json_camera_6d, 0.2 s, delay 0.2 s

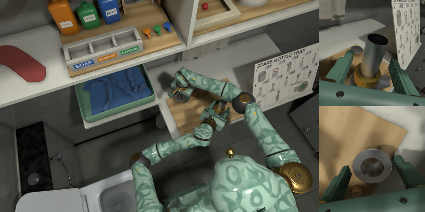R 118 -52 1166, 1 42 91, -85 -48 23, 76. L 297 2 1007, 56 -62 55, 82 52 -25, 62. Base. Camera 1898, -1 -43 -90
{"right": {"position": [0.118, -0.052, 1.166], "rotation": [-0.534, 0.768, -0.352, -0.845, -0.480, 0.234], "gripper": 0.076}, "left": {"position": [0.297, 0.002, 1.007], "rotation": [0.131, -0.591, -0.796, 0.820, 0.516, -0.248], "gripper": 0.062}, "base": [0.000, 0.000, 0.000]}

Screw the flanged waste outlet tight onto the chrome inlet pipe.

{"right": {"position": [0.119, -0.053, 1.165], "rotation": [-0.531, 0.769, -0.355, -0.847, -0.478, 0.231], "gripper": 0.053}, "left": {"position": [0.297, 0.002, 1.008], "rotation": [0.131, -0.591, -0.796, 0.820, 0.516, -0.248], "gripper": 0.062}, "base": [0.000, 0.000, 0.000]}
